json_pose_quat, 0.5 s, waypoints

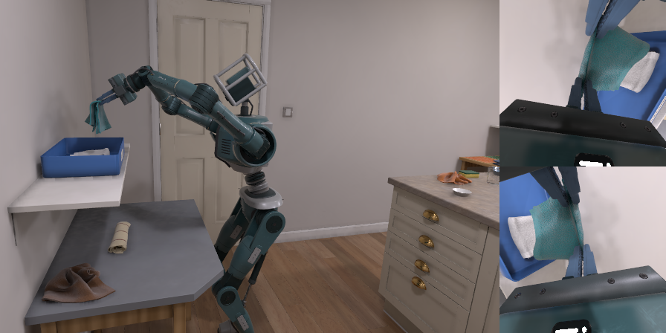R 628 -50 1335, 86 20 -48, 49 -1 87, 5. L 633 40 1332, 85 -21 -49, -50 0 -87, 7. Base. Camera 522 1512 1426, -32 -92 -24, -95 32 4
{"right": {"position": [0.628, -0.050, 1.335], "rotation": [0.295, 0.573, 0.640, 0.418], "gripper": 0.005}, "left": {"position": [0.633, 0.040, 1.332], "rotation": [0.287, -0.570, 0.648, -0.416], "gripper": 0.007}, "base": [0.000, 0.000, 0.000]}

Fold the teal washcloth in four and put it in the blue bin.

{"right": {"position": [0.699, -0.052, 1.306], "rotation": [0.294, 0.579, 0.635, 0.417]}, "left": {"position": [0.702, 0.042, 1.301], "rotation": [0.289, -0.570, 0.650, -0.411], "gripper": 0.005}}
